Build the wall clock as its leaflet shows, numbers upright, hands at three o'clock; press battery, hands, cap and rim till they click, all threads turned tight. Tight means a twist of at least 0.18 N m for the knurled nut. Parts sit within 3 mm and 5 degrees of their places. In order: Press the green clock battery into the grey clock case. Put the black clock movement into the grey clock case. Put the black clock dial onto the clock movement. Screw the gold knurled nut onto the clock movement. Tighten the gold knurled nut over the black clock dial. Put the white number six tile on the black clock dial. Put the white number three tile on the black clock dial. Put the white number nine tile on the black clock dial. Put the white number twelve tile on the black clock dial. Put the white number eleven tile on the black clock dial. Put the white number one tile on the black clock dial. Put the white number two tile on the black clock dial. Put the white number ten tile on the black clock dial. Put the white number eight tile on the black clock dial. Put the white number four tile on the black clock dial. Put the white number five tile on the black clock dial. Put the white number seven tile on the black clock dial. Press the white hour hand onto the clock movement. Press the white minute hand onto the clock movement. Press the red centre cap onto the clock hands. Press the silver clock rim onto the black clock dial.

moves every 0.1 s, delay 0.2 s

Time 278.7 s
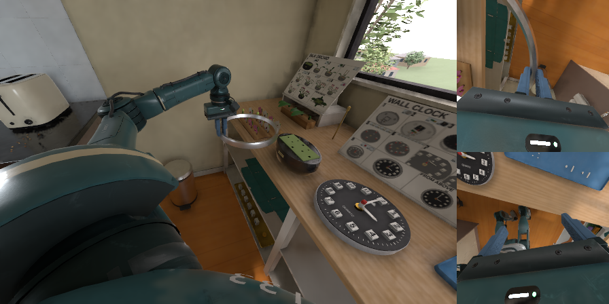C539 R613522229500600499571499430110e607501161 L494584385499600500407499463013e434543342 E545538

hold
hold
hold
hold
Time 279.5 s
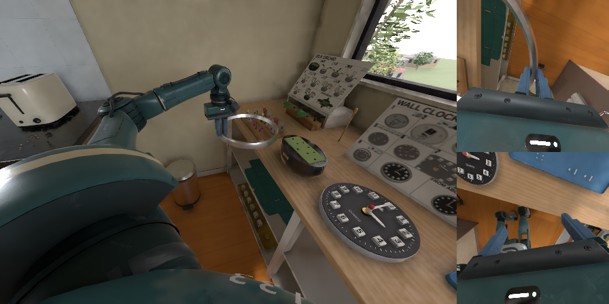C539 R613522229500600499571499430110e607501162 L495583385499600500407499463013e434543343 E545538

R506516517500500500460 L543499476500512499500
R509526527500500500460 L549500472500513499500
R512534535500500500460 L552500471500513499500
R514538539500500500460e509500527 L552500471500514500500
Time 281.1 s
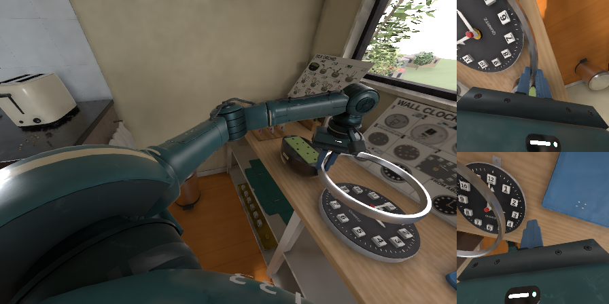C539 R633580288500600499571500429000e615514213 L578587338499600502410498543013e502545339 E545538

R508533523 L507539496500507499500e504515495
R505525512 L501529500500504499500
R502518505 L499519500
R501509501 L499510500
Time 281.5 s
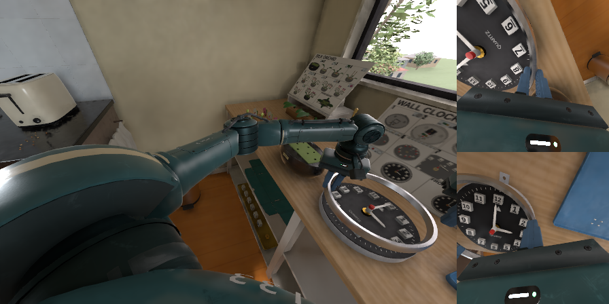C539 R637595300500600499571500429000e612527230 L585604334499600502416498554013e510552333 E545538

hold
R500500500
hold
hold
hold
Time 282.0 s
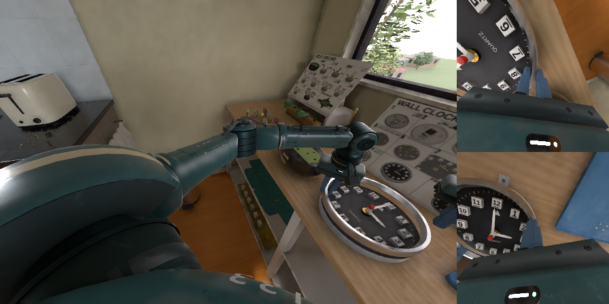C539 R637599301500600499571500429000e611530231 L585607334500600502416499555013e509554333 E545538

hold
R500501500
R500503500 L499500500499500500500
R501505501 L499500499
R501506501 L499500498
R500506501
R500506500 L499500499
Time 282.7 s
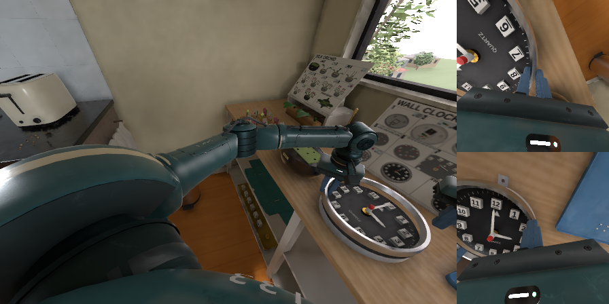C539 R637600301500600500571500429000e611531232 L584608334499600502416499555013e509554334 E545538

R500505500 L499501499
R501505500 L499503499
R501505501e498500502 L500505500
R500504501 L500506500
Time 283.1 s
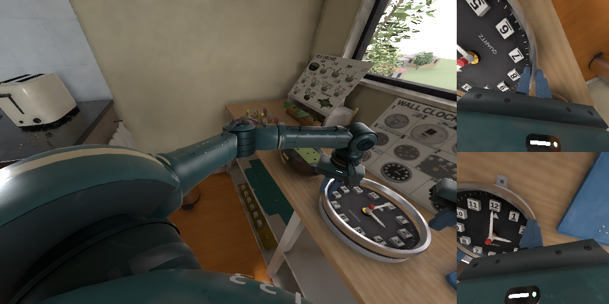C539 R637602301500600500571500429000e611532232 L584608334499600502416499555013e509555334 E545538

R500503500 L500505500
R500504500 L500505500
R501504500 L500505500
R501504501 L500506500
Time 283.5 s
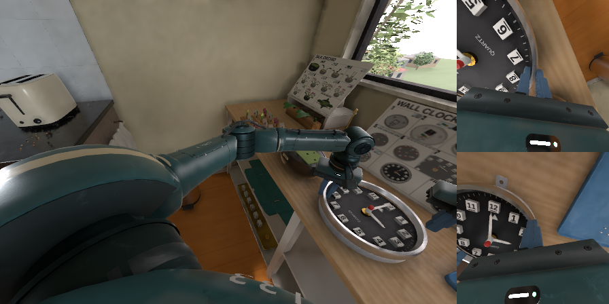C539 R637605301500600500571500429000e611533233 L584611334499600502416499555013e509556333 E545538

R500504501 L500506500
R500504500 L500505500
R500500500 L500500500500500500500
L500499500
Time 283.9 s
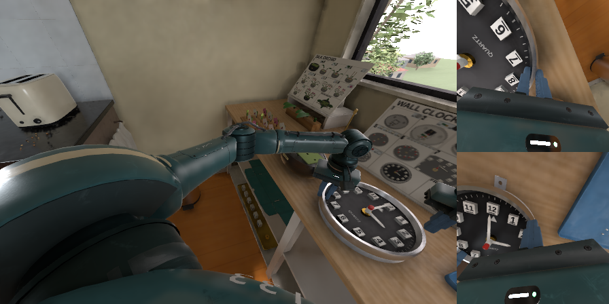C539 R638607302500600500571500429000e610534234 L584613334500600501416500555013e508557333 E545538

hold
hold
hold
hold
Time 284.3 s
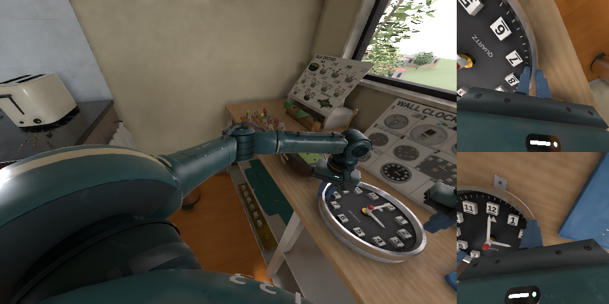C539 R638607302500600500571500429000e610534234 L584613334500600501416499555013e508557333 E545538

R500500499 L500500500500500500500
R500502499
R500504500
R500506500
R500506500
R500506500
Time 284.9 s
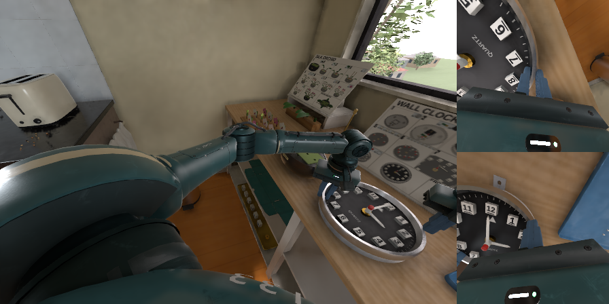C539 R638608301500600500571500429000e610535233 L584613334500600501416499555013e508557333 E545538

R500506500
R500500500 L500500500
hold
hold
hold
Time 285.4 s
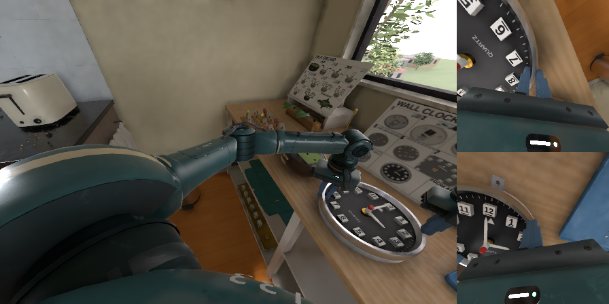C539 R638609301500600499571500429000e610536234 L584613334500600501416499555013e508557333 E545538

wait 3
R500502500 L500502500
R500505500 L500504500
R500507500 L500506500
R500509500 L500507500
L500508500
R500510500
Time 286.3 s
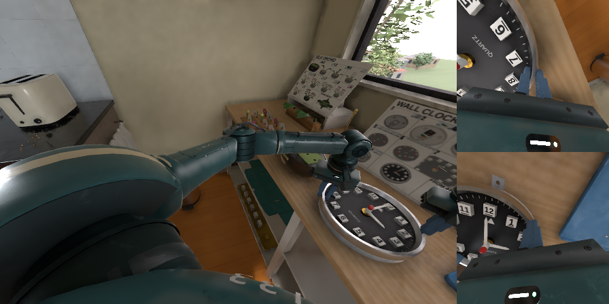C538 R638610302500600500571500429000e611536234 L584613334500600501416500555013e509558333 E545538

L500508500
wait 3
R500511500 L500510500
R500508501 L500510501
R500508501
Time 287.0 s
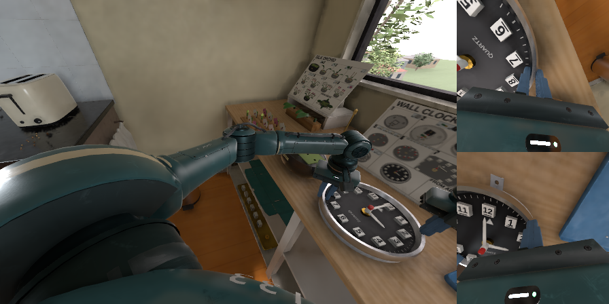C538 R638611301500600500571500429000e611537234 L584613334500600501417500555013e509558333 E545538

R500510501 L500511501
R500511501
R500512501 L500512501
R500513501
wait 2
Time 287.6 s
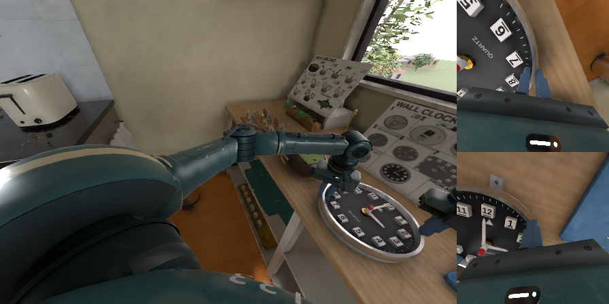C538 R638611302500600500571500429000e611537235 L585613334500600501417499555013e510558333 E545538

R500509501 L500508502
R500505501 L500505502500500500510
R500504500 L500504502500500500506
hold
L500501500
R500504501 L500501500
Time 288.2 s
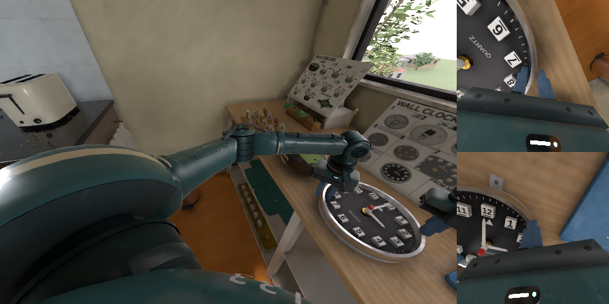C539 R638611301500600500571500429000e611537234 L584614334500600501417499555019e509558333 E545538

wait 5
L501502500
hold
hold
R500493501 L501491501
R500480500500500500540 L501478501500500500521
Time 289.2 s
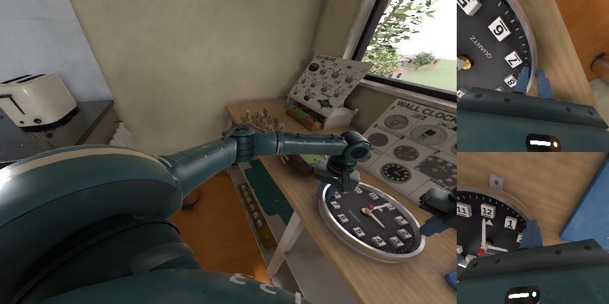C538 R638611301500600500571500429000e611537234 L584614334500600501417499555019e509558333 E545538

R499463499 L501462501
R497452498 L501452502
R495447496 L503447506499500500500
R492448492 L506448510
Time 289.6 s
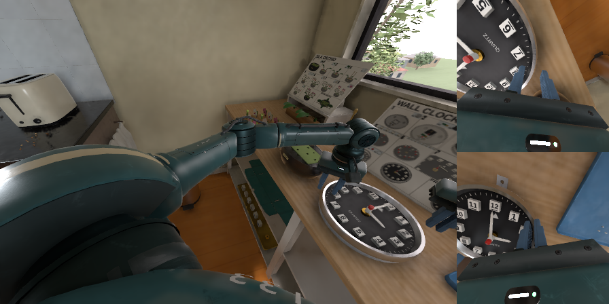C539 R637600301500600500571500429012e611532232 L584602334500600501416499555037e509554334 E545538

R489457488 L509457513
R487466487501500501500e503475481 L510467515
R489479489 L509480513
R492487492 L507488510499500500500
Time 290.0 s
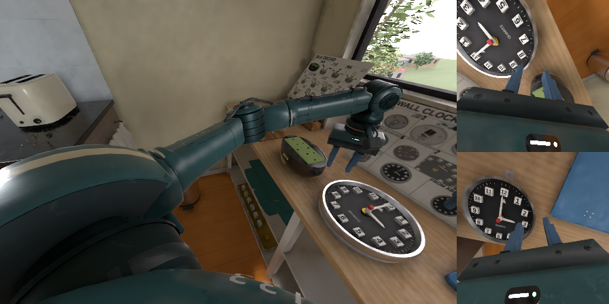C539 R634579297500600500571500429040e612520226 L587582339500600500416500555040e512543333 E545538

R496495496 L504494505
R499499499
hold
hold
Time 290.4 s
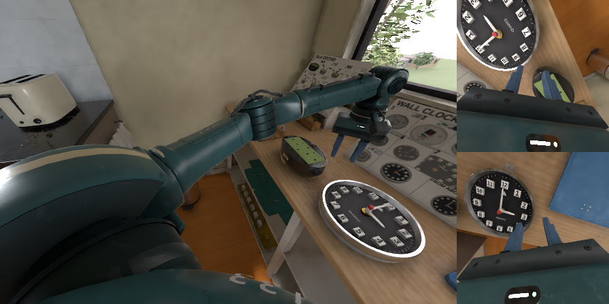C539 R631574294500600501571501429040e613514221 L589576342500600499416500555040e517538329 E545538

hold
hold
hold
hold
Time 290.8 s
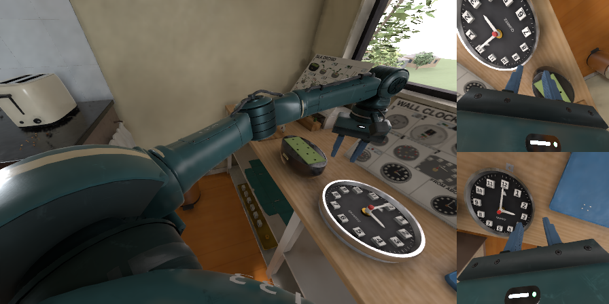C539 R631574294500600501571501429040e613514221 L589577342500600499416500555040e517538329 E545538

hold
hold
hold
hold
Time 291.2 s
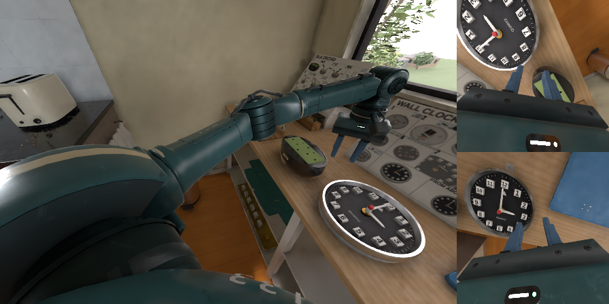C539 R631574294500600501571501429040e613514221 L589577342500600499416500555040e517538329 E545538

done
